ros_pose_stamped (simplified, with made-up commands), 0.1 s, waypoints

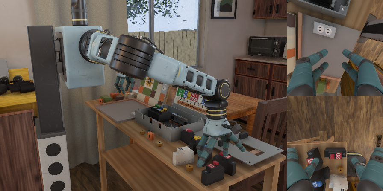R 358 -514 90, 1 -14 -99, -100 -8 0, 112, tips 19 -92 115, 19 92 115, -19 51 131, -19 -51 131. L 325 253 147, 0 0 -100, -93 -37 0, 35, tips 19 25 131, 19 -26 131, -19 -25 131, -19 25 131. Base. Camera -147 -1078 497, 39 88 -26, 91 -41 -2
right_pose: {position: {x: 0.3582, y: -0.5140, z: 0.0897}, orientation: {x: 0.734, y: -0.676, z: 0.051, w: 0.046}}
right_gripper: {position: 0.1117}
right_thumb: {thumb_x: 0.0185, thumb_y: -0.0919, thumb_z: 0.1152}
right_index: {index_x: 0.0186, index_y: 0.0922, index_z: 0.1152}
right_middle: {middle_x: -0.0186, middle_y: 0.0510, middle_z: 0.1315}
right_ring: {ring_x: -0.0186, ring_y: -0.0511, ring_z: 0.1313}
left_pose: {position: {x: 0.3254, y: 0.2528, z: 0.1466}, orientation: {x: 0.828, y: -0.561, z: -0.001, w: 0.001}}
left_gripper: {position: 0.0348}
left_thumb: {thumb_x: 0.0187, thumb_y: 0.0254, thumb_z: 0.1309}
left_index: {index_x: 0.0186, index_y: -0.0255, index_z: 0.1310}
left_middle: {middle_x: -0.0186, middle_y: -0.0252, middle_z: 0.1310}
left_ring: {ring_x: -0.0186, ring_y: 0.0253, ring_z: 0.1311}
base: {forward: 0.0000, left: 0.0000, turn_left: 0.000}

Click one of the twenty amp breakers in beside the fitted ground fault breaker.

right_pose: {position: {x: 0.3564, y: -0.5146, z: 0.0533}, orientation: {x: 0.734, y: -0.676, z: 0.051, w: 0.046}}
right_thumb: {thumb_x: 0.0185, thumb_y: -0.0919, thumb_z: 0.1146}
right_index: {index_x: 0.0186, index_y: 0.0916, index_z: 0.1152}
right_middle: {middle_x: -0.0186, middle_y: 0.0514, middle_z: 0.1314}
right_ring: {ring_x: -0.0186, ring_y: -0.0514, ring_z: 0.1312}
left_pose: {position: {x: 0.3253, y: 0.2530, z: 0.1466}, orientation: {x: 0.828, y: -0.561, z: 0.003, w: 0.001}}
left_gripper: {position: 0.0349}
left_thumb: {thumb_x: 0.0187, thumb_y: 0.0257, thumb_z: 0.1310}
left_index: {index_x: 0.0186, index_y: -0.0256, index_z: 0.1314}
left_middle: {middle_x: -0.0186, middle_y: -0.0257, middle_z: 0.1316}
left_ring: {ring_x: -0.0186, ring_y: 0.0257, ring_z: 0.1315}
base: {forward: -0.0001, left: 0.0005, turn_left: 0.000}
